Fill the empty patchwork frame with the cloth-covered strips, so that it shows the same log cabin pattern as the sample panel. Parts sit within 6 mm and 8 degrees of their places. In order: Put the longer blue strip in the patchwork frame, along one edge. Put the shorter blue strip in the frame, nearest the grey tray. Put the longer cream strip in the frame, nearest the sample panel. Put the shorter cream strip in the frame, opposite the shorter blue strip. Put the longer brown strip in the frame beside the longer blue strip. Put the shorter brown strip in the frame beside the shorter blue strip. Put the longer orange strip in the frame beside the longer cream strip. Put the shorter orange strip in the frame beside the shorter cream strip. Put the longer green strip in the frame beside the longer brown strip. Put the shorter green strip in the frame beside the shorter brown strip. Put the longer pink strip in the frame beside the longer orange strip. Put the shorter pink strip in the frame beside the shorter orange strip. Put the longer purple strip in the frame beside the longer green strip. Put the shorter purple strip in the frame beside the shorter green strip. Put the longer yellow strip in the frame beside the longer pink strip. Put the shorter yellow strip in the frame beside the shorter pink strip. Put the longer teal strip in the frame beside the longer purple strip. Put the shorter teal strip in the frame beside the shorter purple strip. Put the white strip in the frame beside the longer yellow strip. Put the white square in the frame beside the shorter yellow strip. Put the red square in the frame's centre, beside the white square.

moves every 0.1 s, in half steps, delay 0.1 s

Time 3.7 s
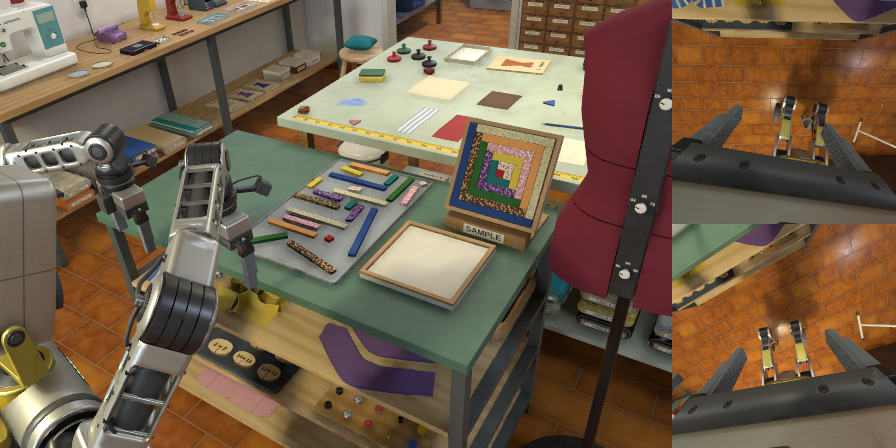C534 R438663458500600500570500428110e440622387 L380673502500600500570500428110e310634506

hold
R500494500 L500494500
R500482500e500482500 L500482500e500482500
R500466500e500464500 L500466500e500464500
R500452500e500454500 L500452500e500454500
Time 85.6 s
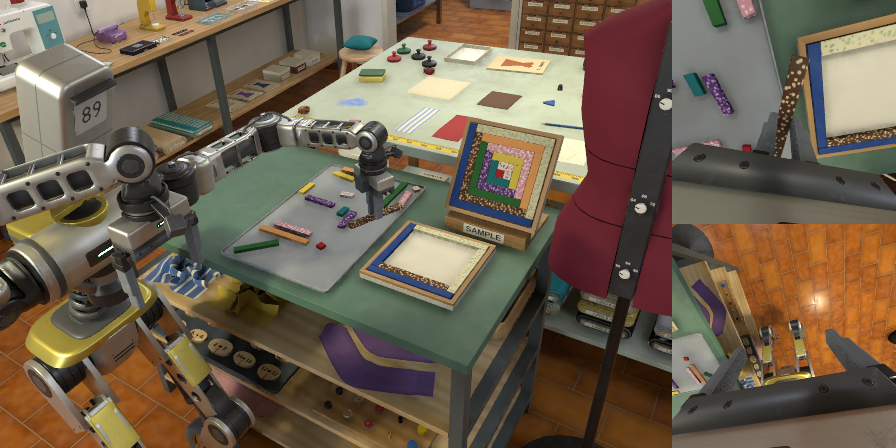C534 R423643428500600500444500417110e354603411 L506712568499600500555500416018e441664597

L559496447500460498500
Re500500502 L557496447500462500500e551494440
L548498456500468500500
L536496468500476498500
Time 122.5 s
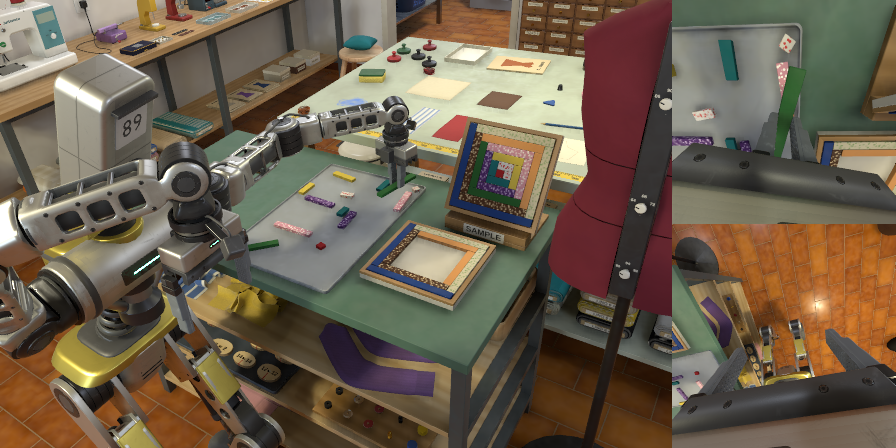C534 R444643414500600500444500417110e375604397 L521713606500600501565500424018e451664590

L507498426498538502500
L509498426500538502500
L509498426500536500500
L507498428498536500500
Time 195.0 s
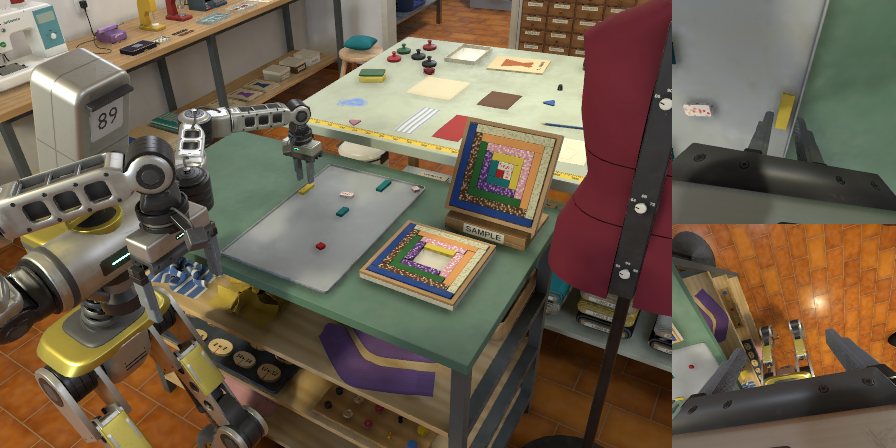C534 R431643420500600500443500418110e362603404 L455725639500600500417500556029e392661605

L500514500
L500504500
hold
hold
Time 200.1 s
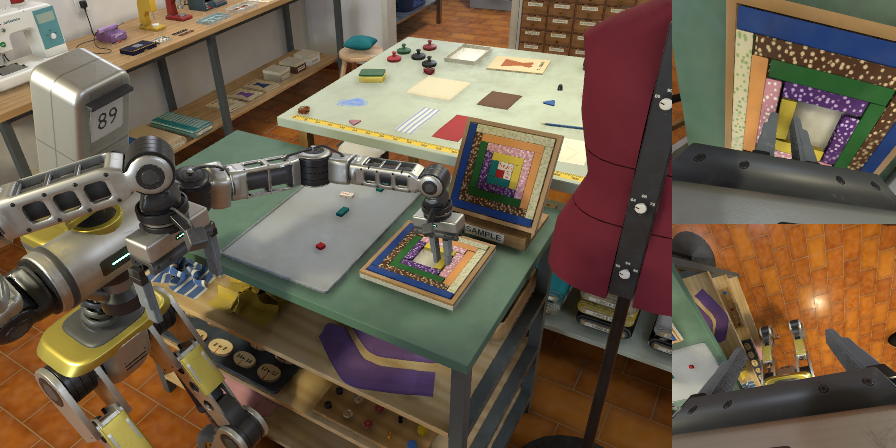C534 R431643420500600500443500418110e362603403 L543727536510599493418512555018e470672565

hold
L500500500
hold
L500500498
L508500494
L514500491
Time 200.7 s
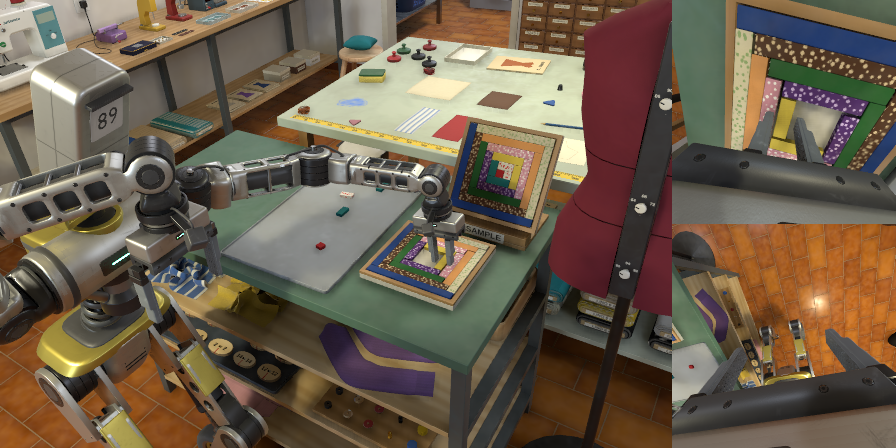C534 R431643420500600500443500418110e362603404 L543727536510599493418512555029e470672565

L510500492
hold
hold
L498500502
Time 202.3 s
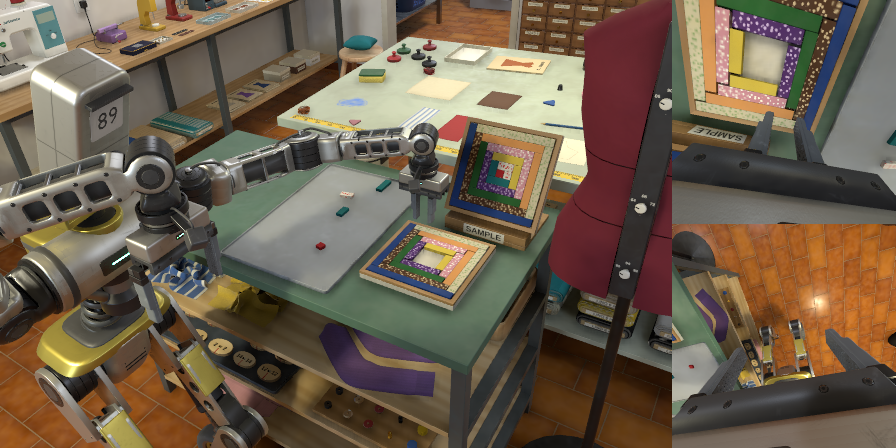C534 R431643420500600500443500418110e362603403 L534712564500600500417500556029e464667575

L463504604
L463504602
L463502602
L463502602
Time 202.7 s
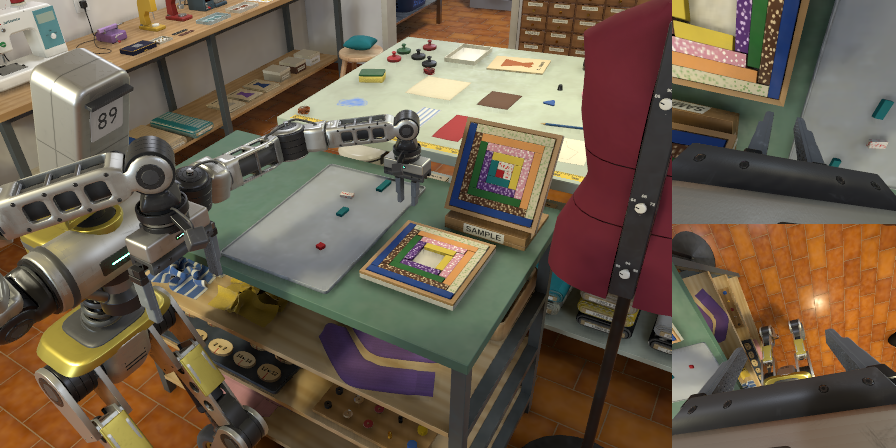C534 R431643420500600500443500418110e362603403 L525713586500600500417500556029e455665586

L463504602
L463504602
L463504602
L463504602
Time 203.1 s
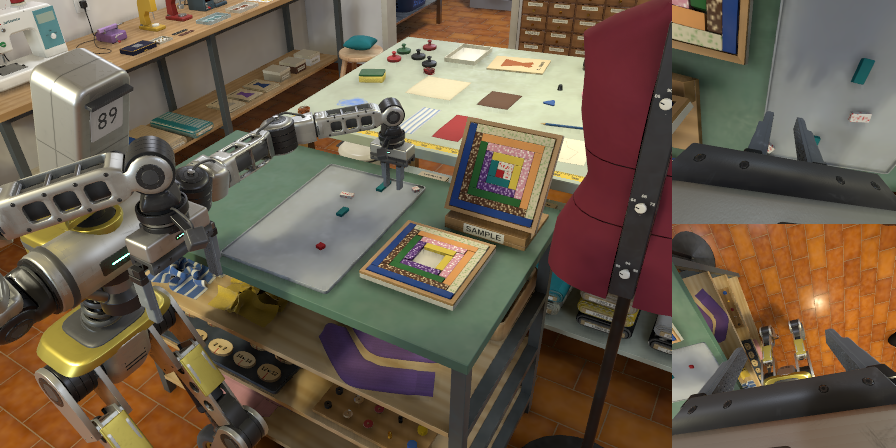C534 R431643420500600500443500418110e362603403 L517713608500600500417500556029e448663592

L463502600
L470502585500502500500
L479502561
L491502532
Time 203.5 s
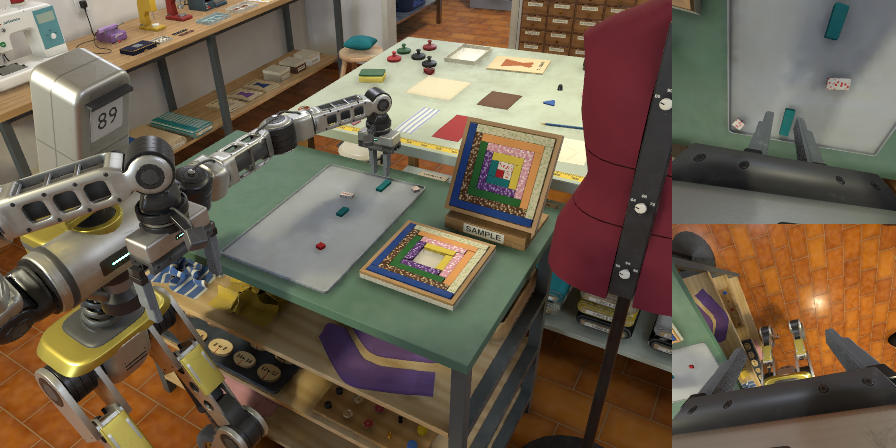C534 R431643420500600500443500418110e362603403 L510714628500600499417500556029e447663592

L498500510
L500500502
hold
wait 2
L513536523510500492500
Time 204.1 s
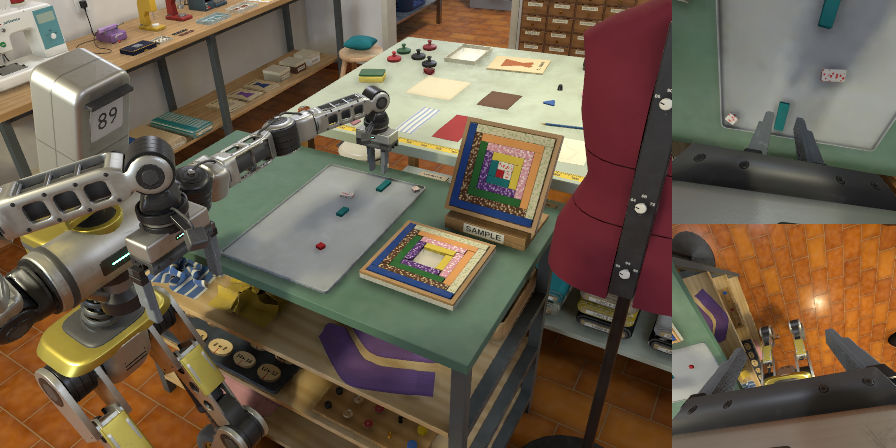C534 R431643420500600500443500418110e362603404 L509714630500600500418500557029e449663591

L524570539521500487500
L519574531517500489500
L508558510
L500534502
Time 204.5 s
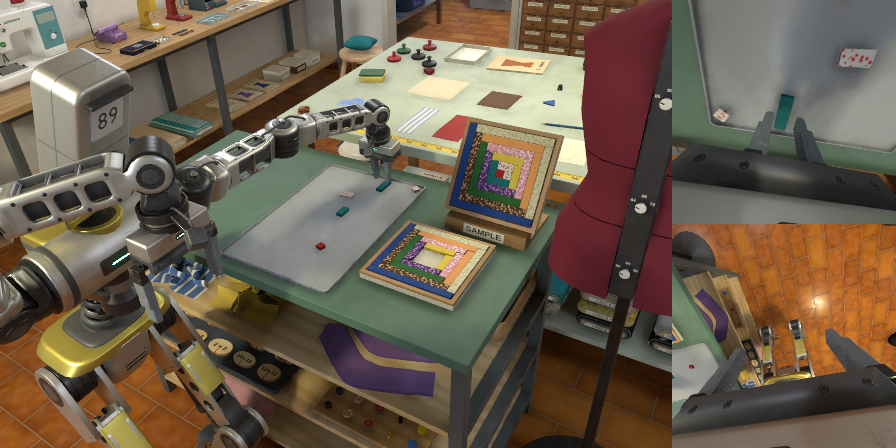C534 R431643420500600500443500418110e362603404 L513725636506599509418500557029e449665591

L500516502
hold
hold
hold
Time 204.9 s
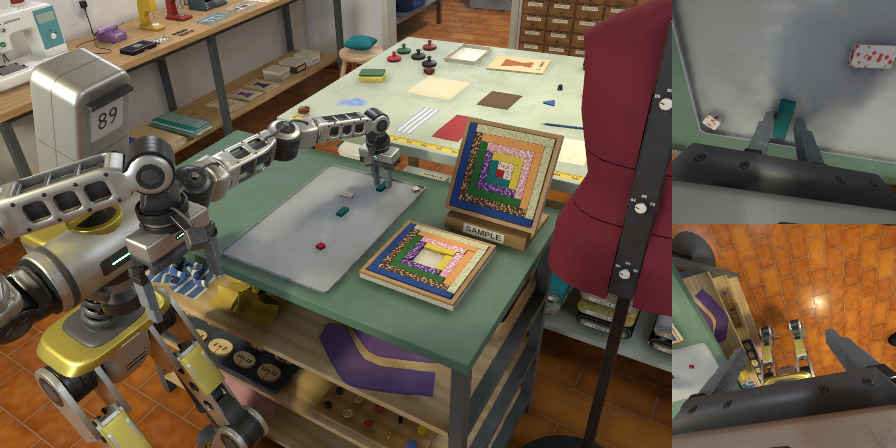C534 R431643420500600500443500418110e362603404 L513730636507599510418500557029e450666590

L500500498500500500486
hold
hold
hold
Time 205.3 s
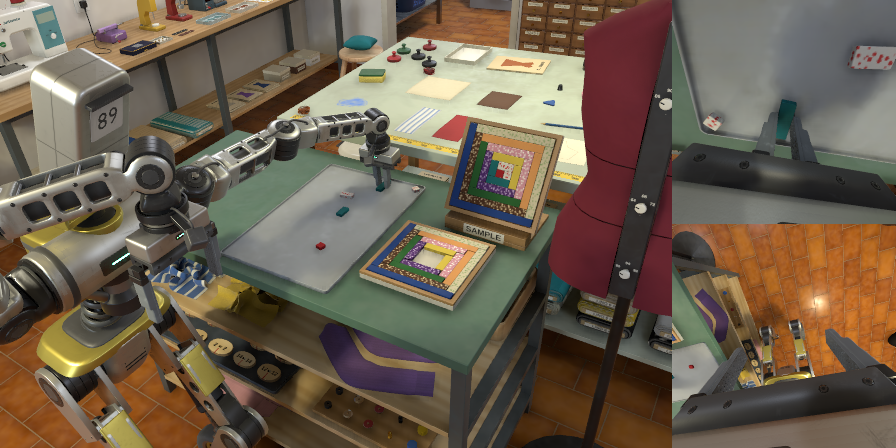C534 R431643420500600500443500418110e362603404 L513730636507599510418500557019e450666591

L496500496498500502500
L489500485492500506496
L485500477488500509500
L483500475486500509500
L487500479490500508500
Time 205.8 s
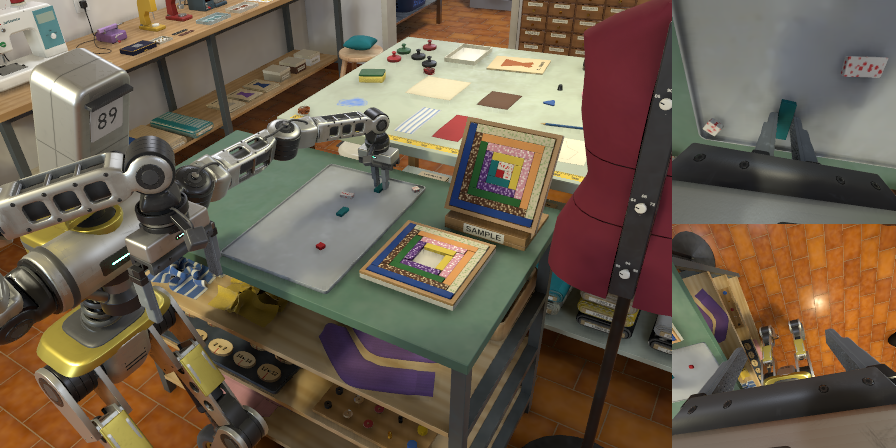C534 R431643420500600500443500418110e362603403 L511730633503600505418500557019e450666590

L492500490
L498500496498500502510
L500500500498500500505
L500502500
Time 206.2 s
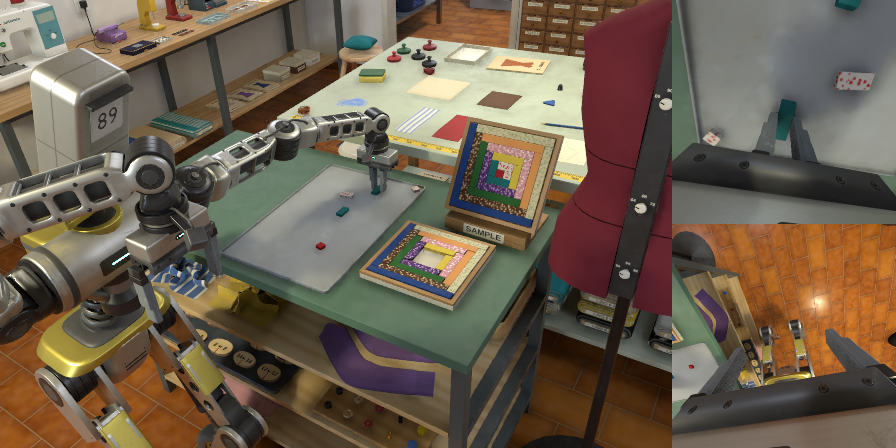C534 R431643420500600500443500418110e362603404 L509730631500600500417500556020e450666590

hold
hold
hold
L500498500500500500476
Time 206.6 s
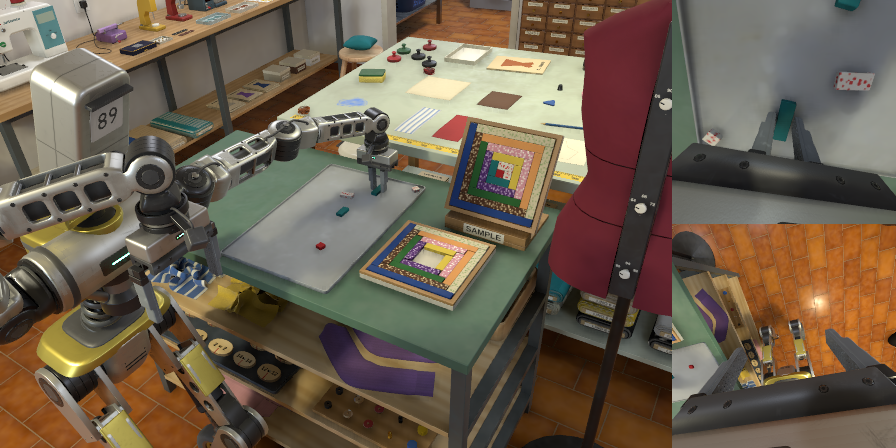C534 R431643420500600500443500418110e362603404 L509730631500600500418500557024e450666590

hold
L500500500
hold
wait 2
L500484500
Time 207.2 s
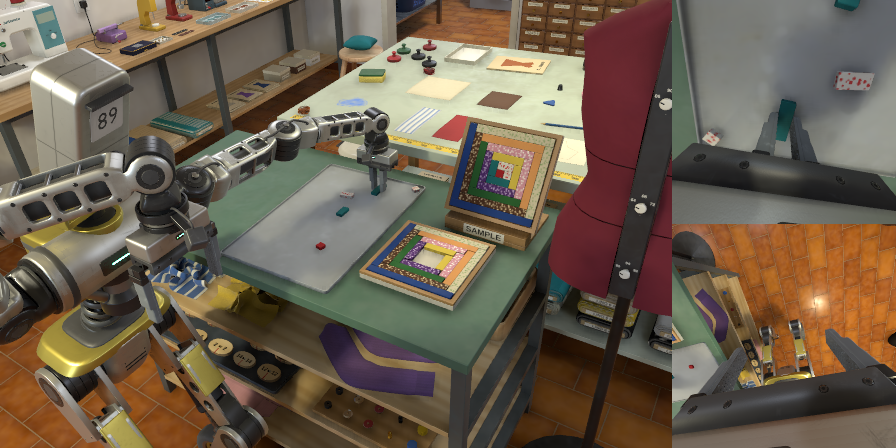C534 R431643420500600500443500418110e362603404 L509730631500600500418500557018e450666590

L500466498
L502452492502496500500
L505446480500490500500
L512444464500482500500
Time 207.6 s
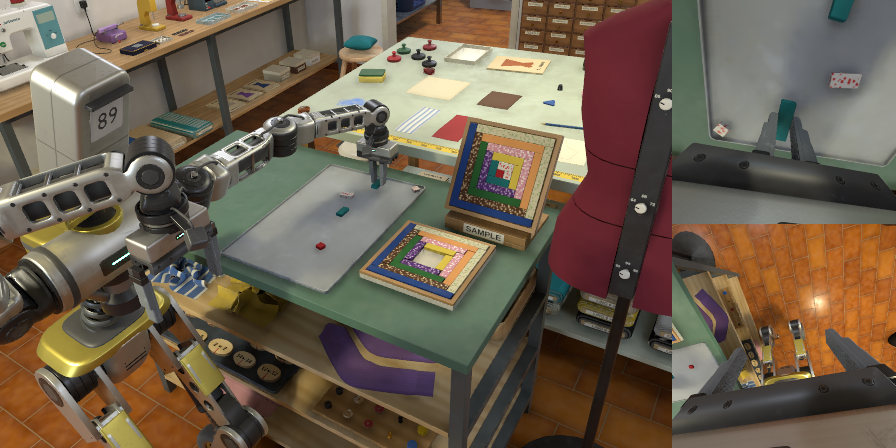C534 R431643420500600500443500418110e362603404 L510722629500600500416500555018e448664592

L514448453500476500500
L517468439500470500500
L519488431500464500500
L521498427498462500500
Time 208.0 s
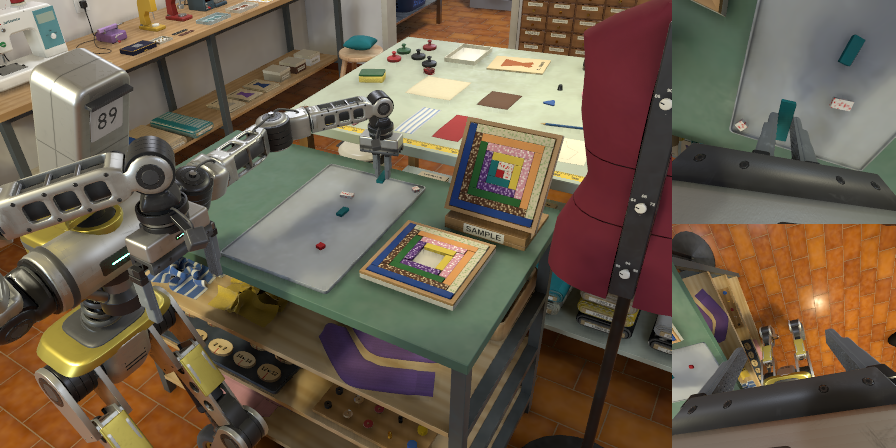C534 R431643420500600500443500418110e362603404 L513713618500600501407500538018e445661594

L521498427498464500500
L521498427498464500500
L521498427500462500500
L521498427500462502500
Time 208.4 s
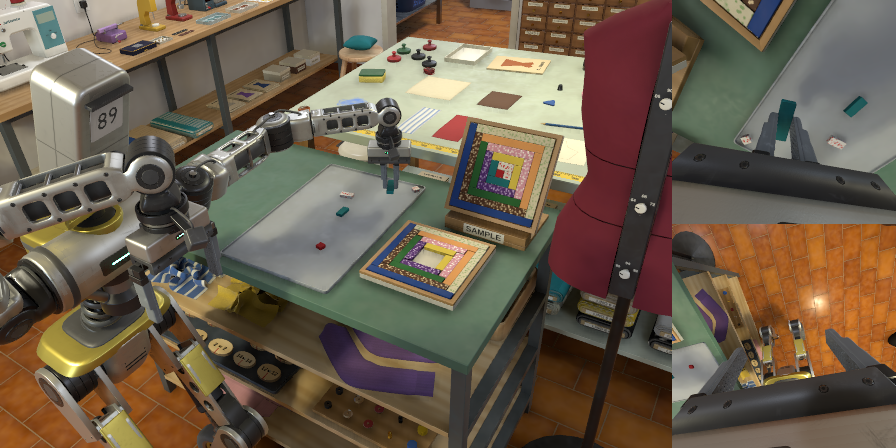C534 R431643420500600500443500418110e362603404 L517713603500600500401500511018e445661594

L521498427498464502500
L521498427498464500500
L519498427500464500500
L519498429500462500500
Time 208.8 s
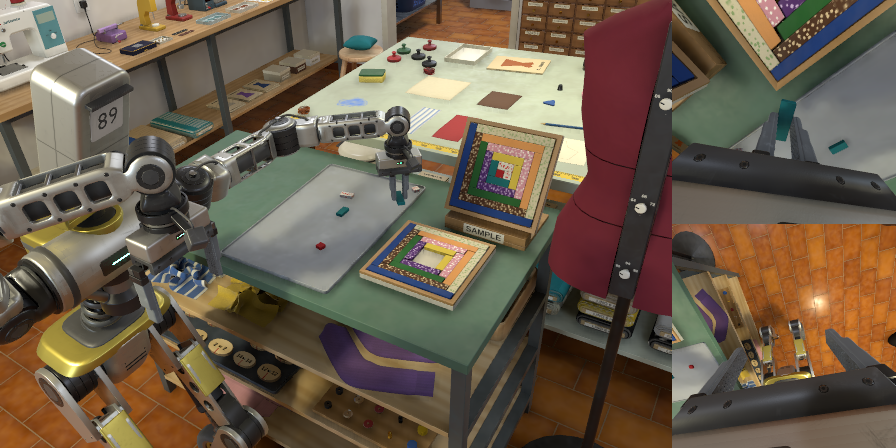C534 R431643420500600500443500418110e362603404 L522712587500600500401500484018e450663591

L521498427500462500500
L521498427500464500500
L521498427500464500500
L521498429500462500500
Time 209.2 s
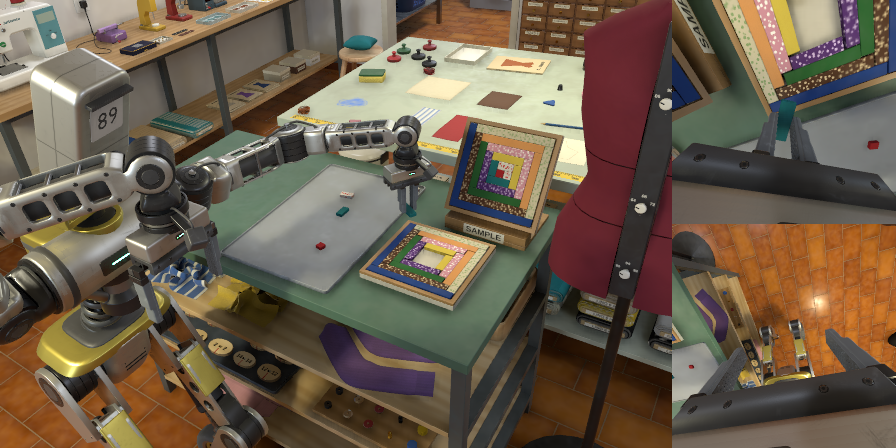C534 R431643420500600500443500418110e362603404 L526712572500600500409500458018e455666586

L521498429500462500500e532502467
L521498427500464500500e530502463
L521498427500464500500
L521498427500464500500
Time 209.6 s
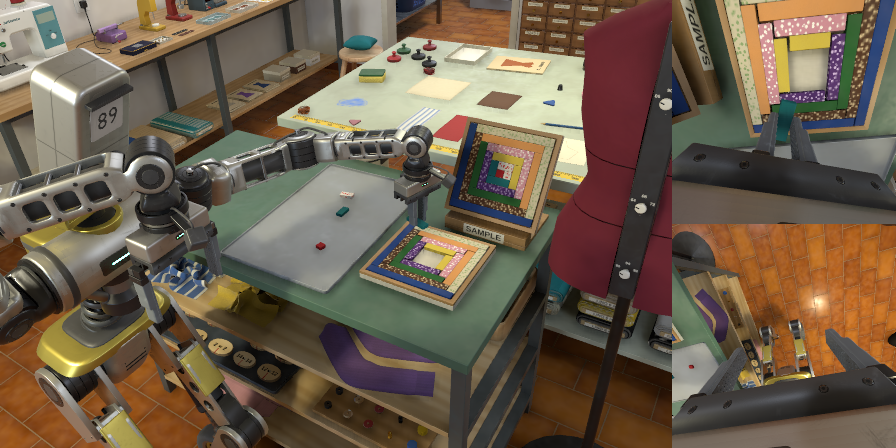C534 R431643420500600500443500418110e362603404 L531712556500600500424500435018e462667578

L519498431500464500500
L517498443500470500500
L514498457498478498500
L507500476498488498500
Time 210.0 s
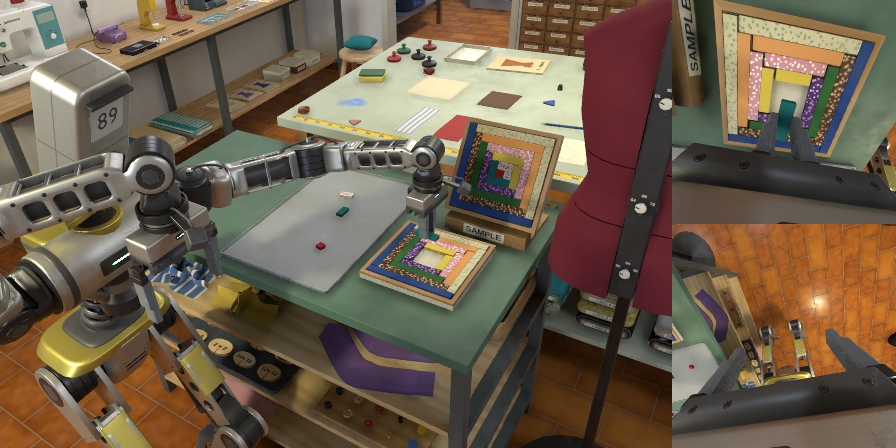C534 R431643419500600500443500418110e362603404 L535711543500600500441500419018e468669569

L502500492500496500500
L500500498
hold
hold
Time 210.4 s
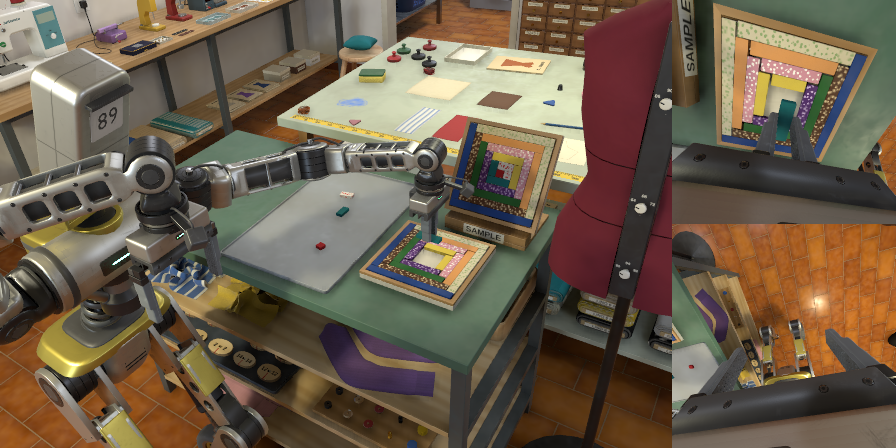C534 R431643420500600500443500418110e362603404 L536711541500600500444500417018e470669567

hold
L489540487490500508500
L479576475479500515500
L485576481483500511500
L494550494
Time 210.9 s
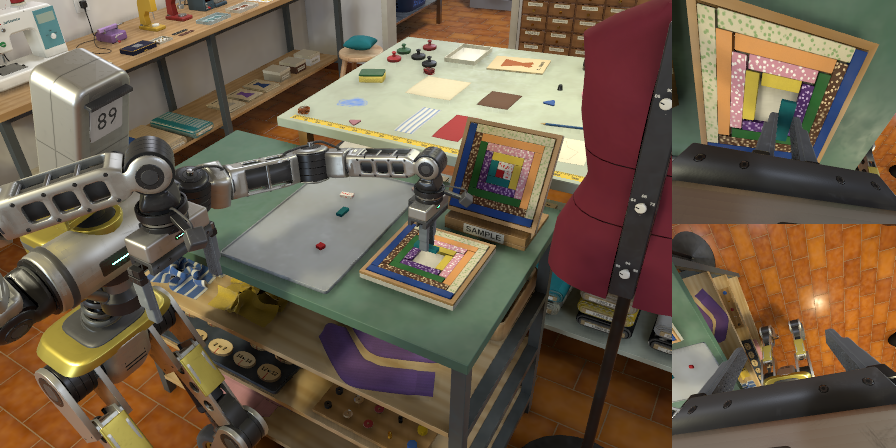C534 R431643419500600500443500418110e362603404 L533719538495600493444491417018e469672567

L498526500
L500512500
hold
hold
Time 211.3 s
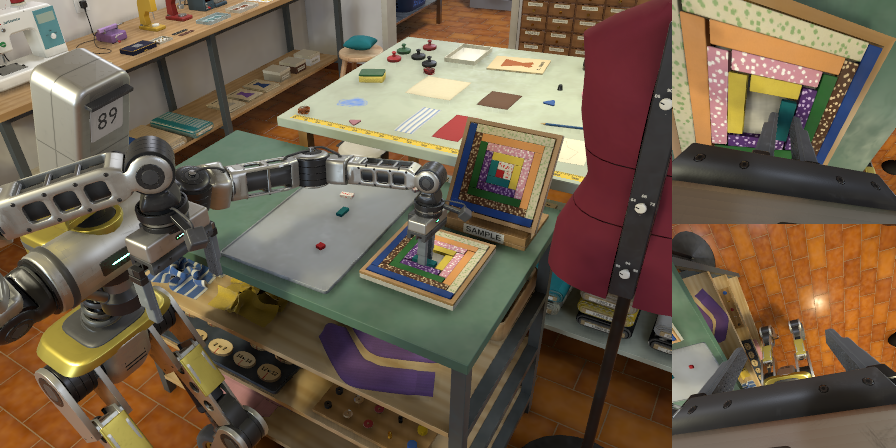C534 R431643420500600500443500418110e362603404 L533726537493599490444488418018e469675567

hold
L500500500500500500511
hold
hold
hold
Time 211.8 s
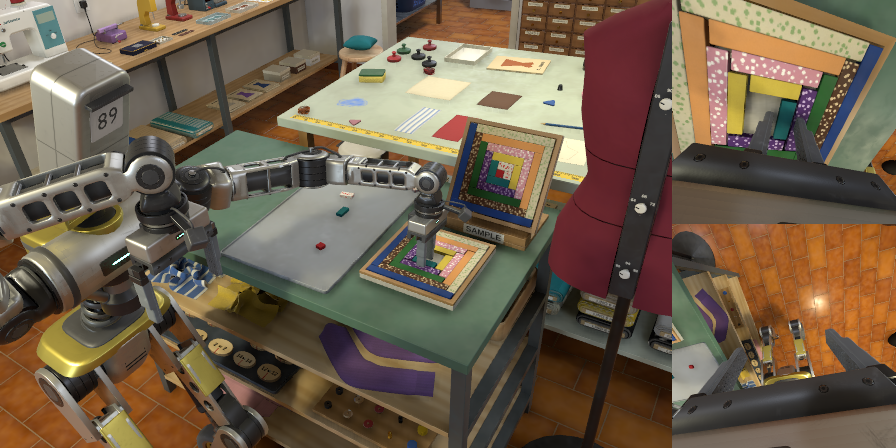C534 R431643420500600500443500418110e362603404 L533726537493599490444488418029e469675567

L498500496
L493500488
L491500488
L494500494
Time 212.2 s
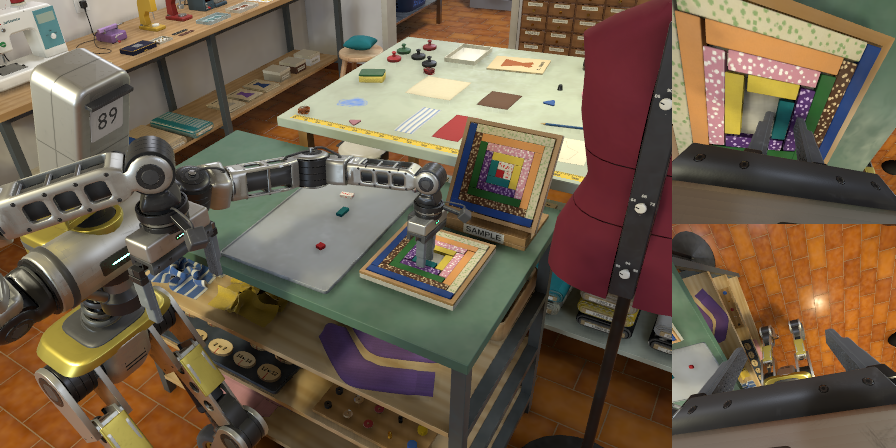C534 R431643420500600500443500418110e362603404 L532726536493599490444488418029e469675567

hold
hold
L502500500
L504496502500500500500
L506482506510500492500
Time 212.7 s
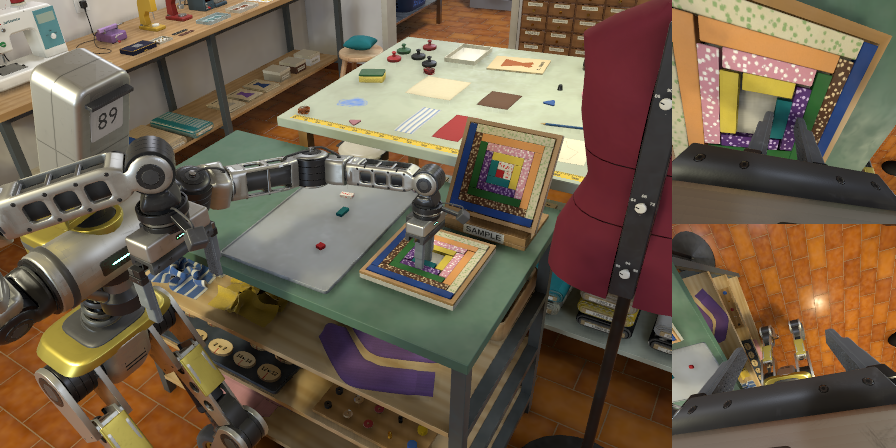C534 R431643420500600500443500418110e362603404 L531727536493599490444488418030e468675568

L504466508521498487500
L497454512517494489500
L489450516506490496500
L481450527500484500500
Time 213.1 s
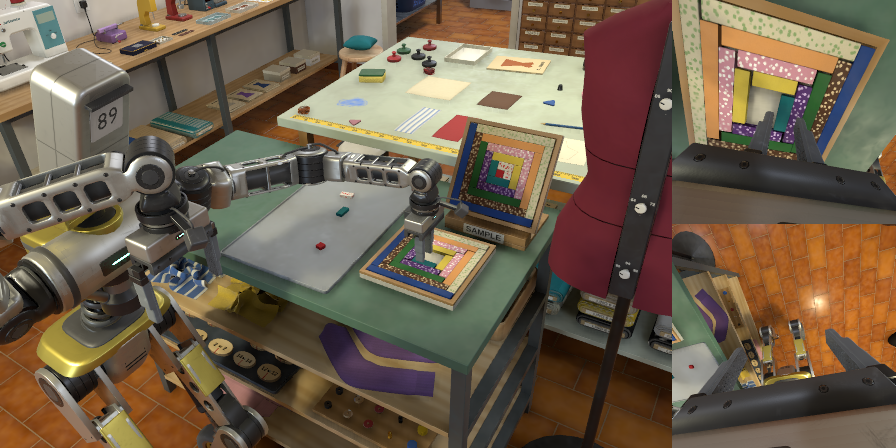C534 R431643419500600500443500418110e362603404 L532720537500600500446500416029e468673569

L472456537500476500500
L466474546500470500500
L462494552500466502500
L461502554500464502500
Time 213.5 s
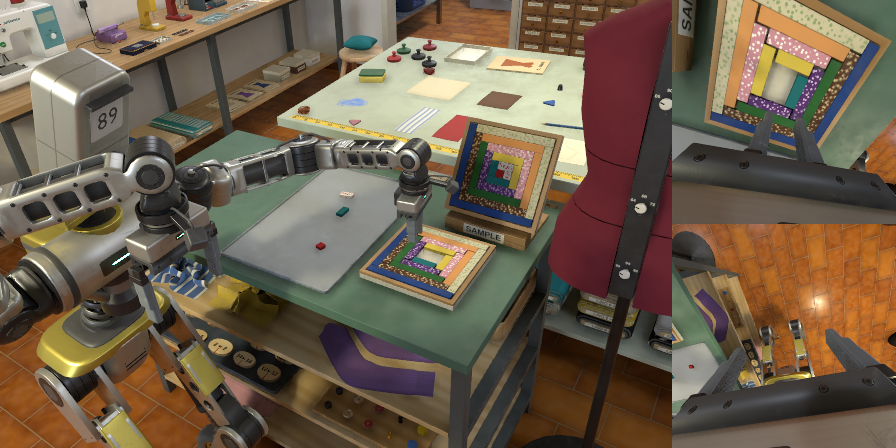C534 R431643419500600500443500418110e362603404 L526712545501600500460501408029e463669577

L459502554500462500500
L459502554500462500500
L459504554500464500500
L461504554498464500500
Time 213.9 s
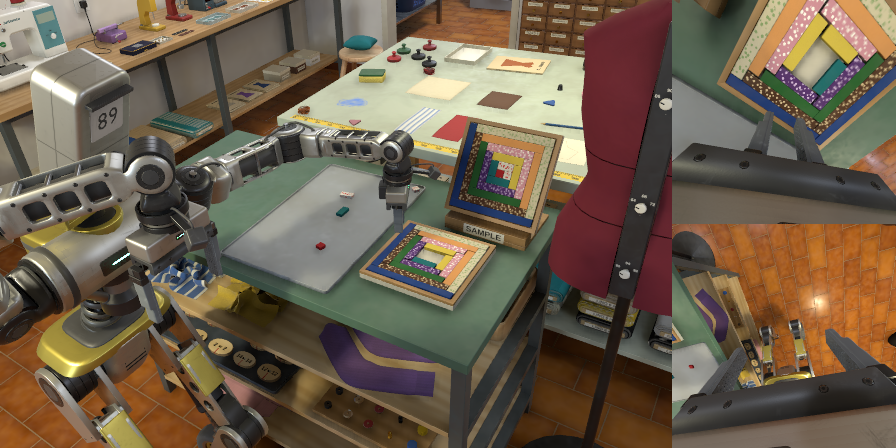C534 R431643420500600500443500418110e362603404 L518712556500600501487501401029e454665587

L459502554498464502500
L459502554500464502500
L459502554500464500500e451480530
L459502554500462500500
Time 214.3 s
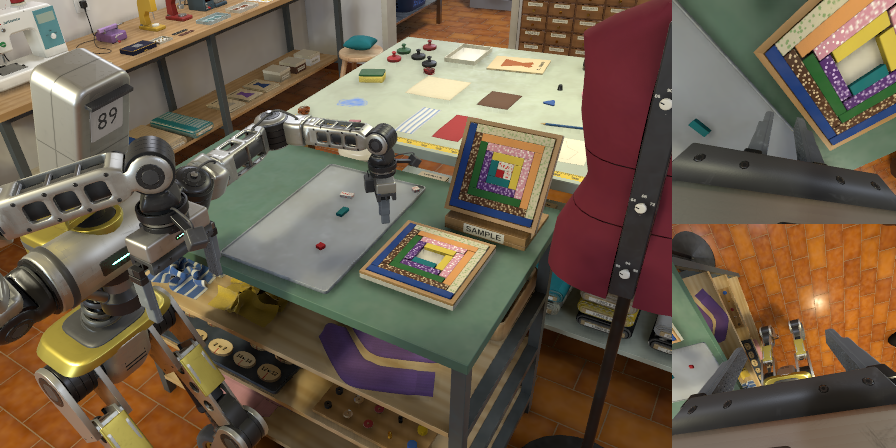C534 R431643420500600500443500418110e362603404 L509713568500600500513500401029e443659595

L459502554500464500500
L459504556500464502500
L459502554500464500500
L459502554500464500500
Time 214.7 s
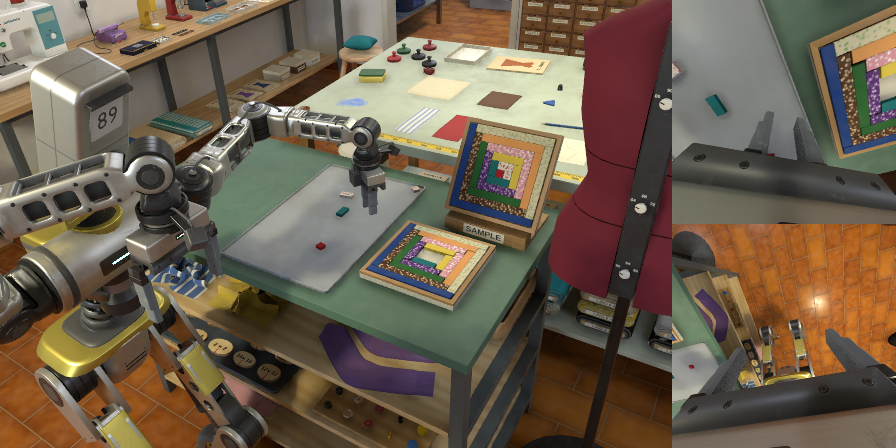C534 R431643419500600500443500418110e362603403 L501713579500600500540500408029e432655600

L459502554500464500500
L461502554500462500500
L461502554500462500500
L459502554500464502500
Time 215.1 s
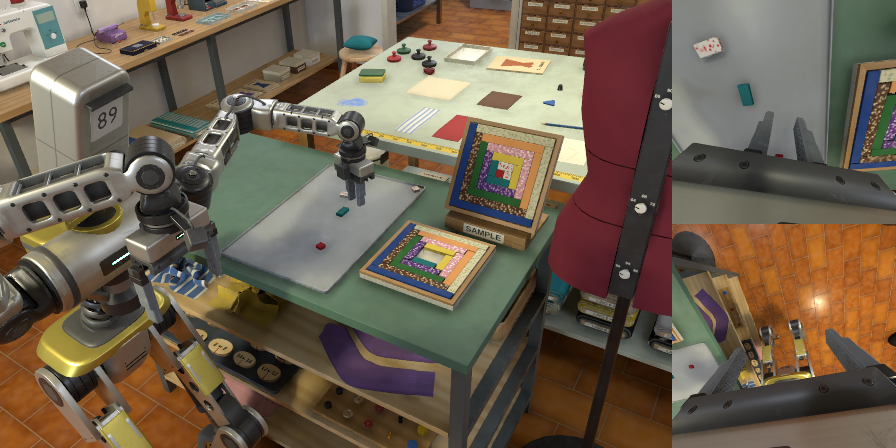C534 R431643420500600500443500418110e362603403 L492714591500600500563500423029e421651603

L460502552500466502500
L468502545500470500500
L476502535500478500500
L487500519500488500500
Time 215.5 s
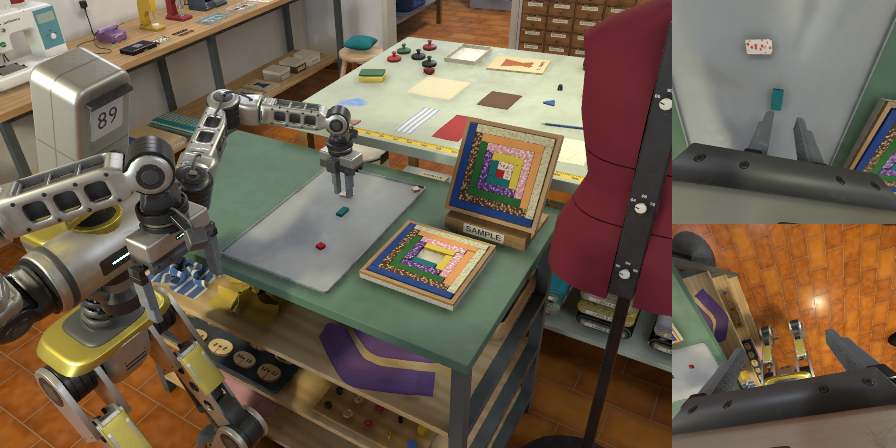C534 R431643420500600500443500418110e362603403 L484714602500600500581500441029e413648604

hold
hold
hold
hold
L502536500
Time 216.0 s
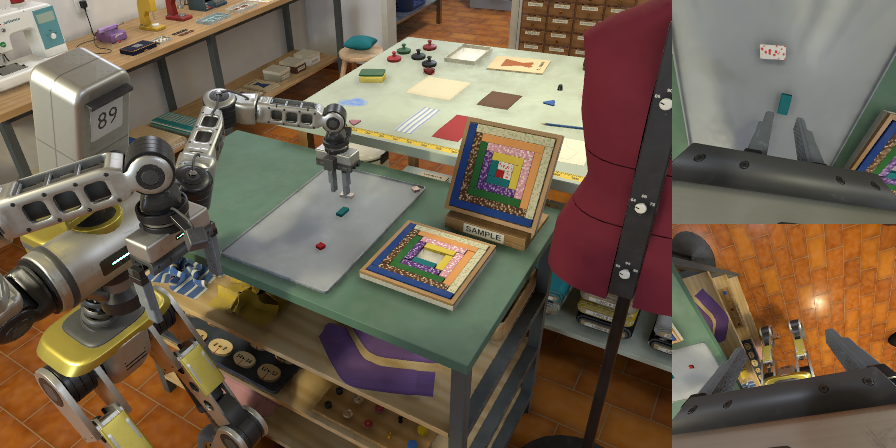C534 R431643420500600500443500418110e362603403 L482714604500600500584500445029e411648604

L502570500e514520503
L502576500
L502558500
L500534498
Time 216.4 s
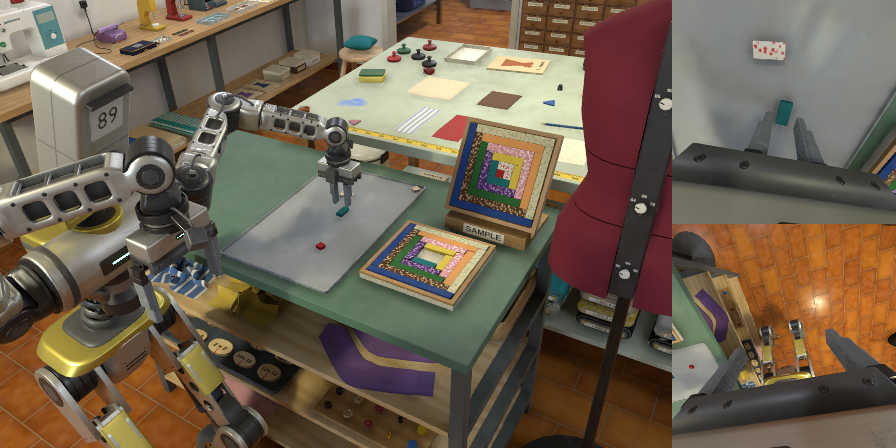C534 R431643420500600500443500418110e362603403 L483725604500600500584500445029e413651604

L500514498
L500504500
hold
hold
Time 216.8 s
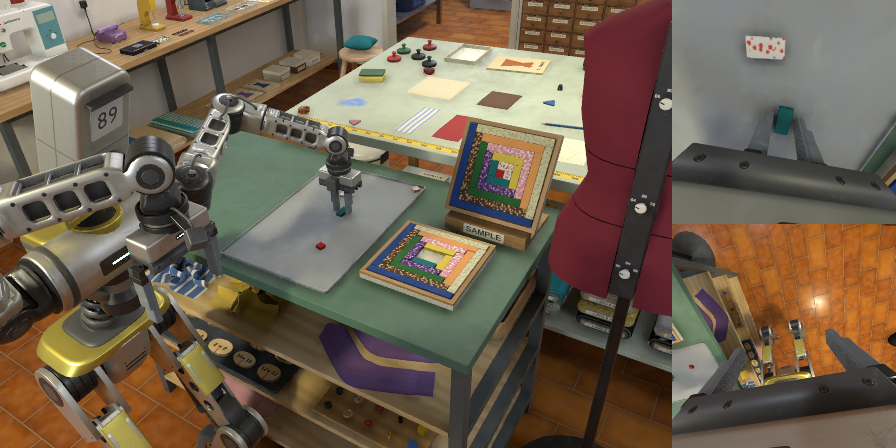C534 R431643420500600500443500418110e362603403 L483730604500600500584500445029e415651604

L500500500500500500471
hold
hold
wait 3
L500482500
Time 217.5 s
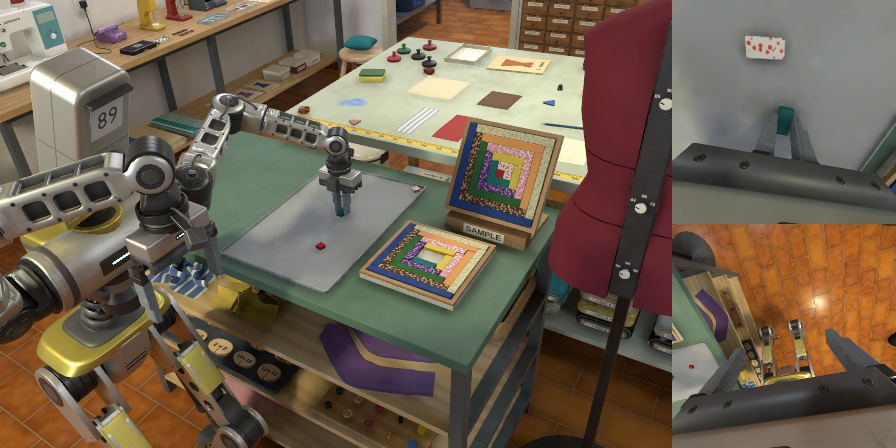C534 R431643420500600500443500418110e362603403 L483730604500600500584500445018e415651604

L502464498
L508452490
L519448477
L536444458
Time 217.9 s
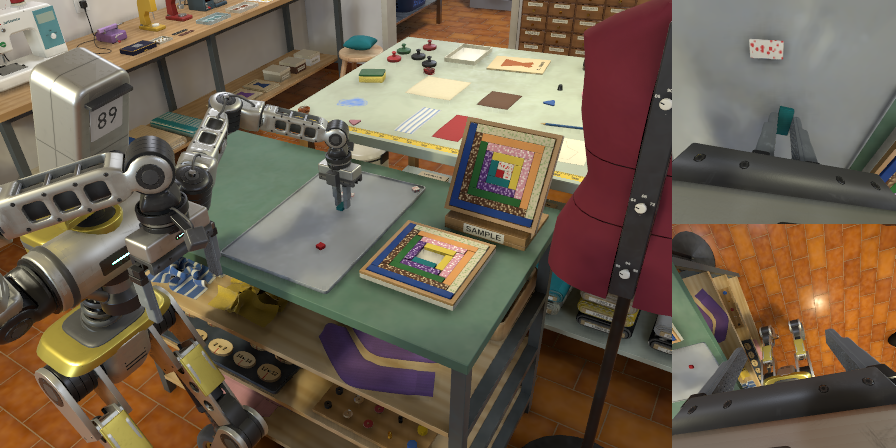C534 R431643420500600500443500418110e362603403 L483724603500600500584500445018e414650604

L553448440
L565466427
L574486419
L576496415
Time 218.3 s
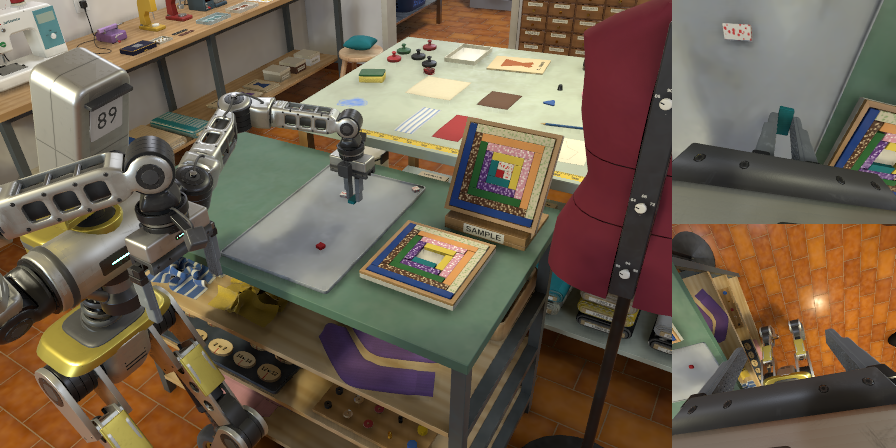C534 R431643420500600500443500418110e362603403 L494713591500600500584500445018e423651603

L576498413
L576498413
L576496413500502498500
L576496413
